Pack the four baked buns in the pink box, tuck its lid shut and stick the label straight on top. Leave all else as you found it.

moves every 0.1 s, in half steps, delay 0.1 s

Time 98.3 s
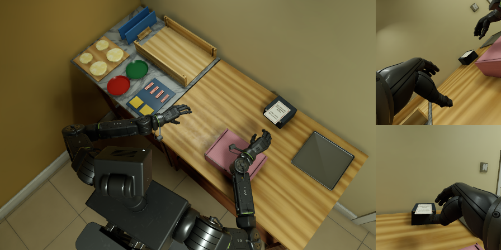C565 R563807387521556580581444518029t512518604i517560605m504560605r490562602l477563592e537799273 L477806410556578528431562463073t512503605i518418605m503418605r490418602l478421590e364774374

R536508560463502471500
R535508561462502473500
R535508561463502471500
R535508561463502471500
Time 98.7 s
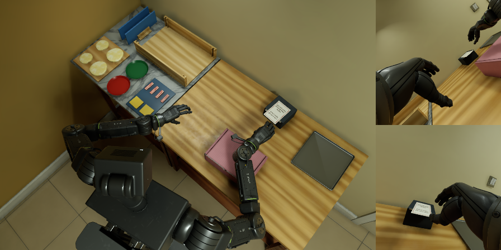C565 R570810399534568564570436531029t512518604i517560605m504560605r490562602l477563592e541794289 L477806410556578528431562463073t512503605i518418605m503418605r490418602l478421590e364774374

R535510561463502471500
R534514559462502473500
R526528546470500479500
R518538531479500483500
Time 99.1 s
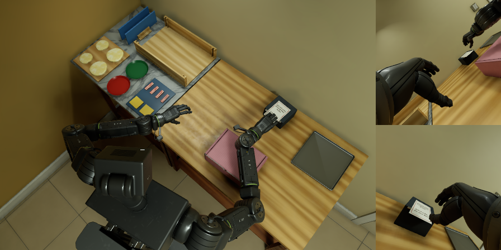C565 R576812408545573551561433542029t512518604i517560605m504560605r490562602l477563592e540790299 L477806410556578528431562463073t512503605i518418605m503418605r490418602l478421590e364774374

R508534515
hold
R501506498498500499500
hold
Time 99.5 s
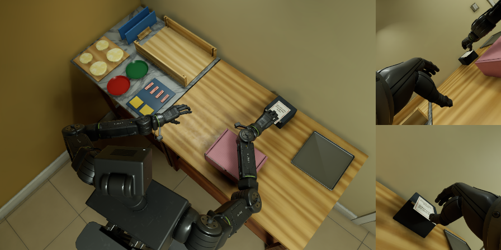C565 R578817412551574544556433549029t512518604i517560605m504560605r490562602l477563592e538788306 L477806410556578528431562463073t512503605i518418605m503418605r490418602l478421590e364774374

R499498497
hold
R502506501e502492510
R509522504
R515534510502500501500
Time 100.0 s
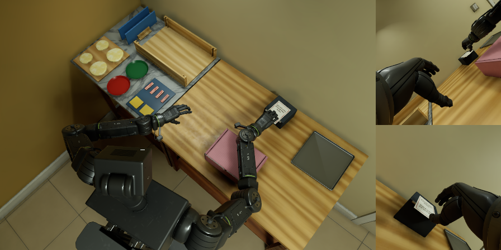C565 R578818412551574544556433549029t512518604i517560605m504560605r490562602l477563592e538788306 L477806410556578528431562463073t512503605i518418605m503418605r490418602l478421590e364774374

R520538514
R521532517t500504500i500496500m500496500r500496500l500494500
R522524515
R516514512m500496500r500496500l500495500
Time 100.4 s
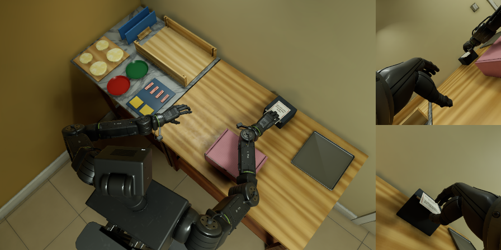C565 R582824415550574544556433548025t513520604i517558605m504559605r490560602l477560592e536786311 L477806410556578528431562463073t512503605i518418605m503418605r490418602l478421590e364774374

R510506507t500503500i500496500m500495500r500496500l500495500
R505502503t500503500r500496500l500495500
R504500500t500503500i500496500m500495500r500496500l500495500
Rt500503500i500496500m500495500r500496500l500495500
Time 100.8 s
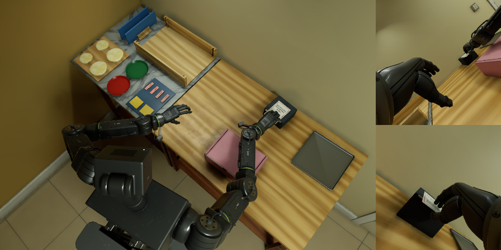C565 R584826416550574544556433549017t513524604i517554605m504553605r490555602l476554592e534784315 L477806410556578528431562463073t512503605i518418605m503418605r490418602l478421590e364774374

Rt500503500i500496500m500495500r500496500l500495500
Rt500503500i500496500m500495500r500496500l500495500
Rt500504500i500496500m499500500r500496500l501495500
Rt500499500i500496500r500496500l501495500
